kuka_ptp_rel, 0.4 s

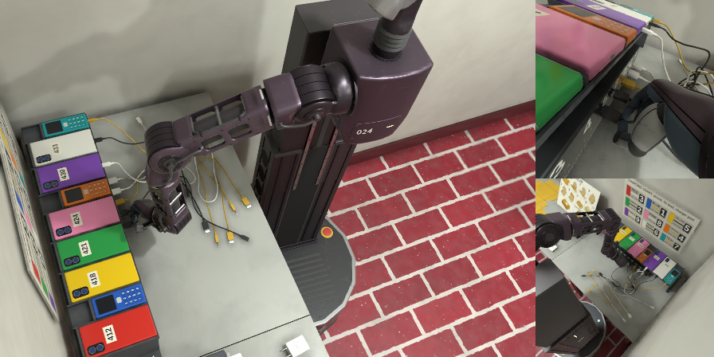R joints -12 73 -71 81 49 -53 -139, -6 -538 17, 4 -42 -91, -100 -8 0, 0, tips 14 29 90, 16 44 91, 6 38 54, -8 34 49, -19 35 44. Torso joints 840. Base. Camera 738 -594 1450, -47 27 -84, 31 94 12

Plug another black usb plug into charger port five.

PTP_REL {A1 -0.14, A2 0.33, A3 -0.05, A4 1.39, A5 -0.61, A6 -0.61, A7 1.18}
GRIP(8.0)
SET_thumb({thumb_x -1.0, thumb_y -1.9, thumb_z 1.1})
SET_index({index_x -0.4, index_y 3.3, index_z 0.6})
SET_middle({middle_x 0.2, middle_y -0.9, middle_z 2.0})
SET_ring({ring_x 0.1, ring_y -0.5, ring_z 3.7})
SET_little({little_x -0.1, little_y -0.3, little_z 1.1})
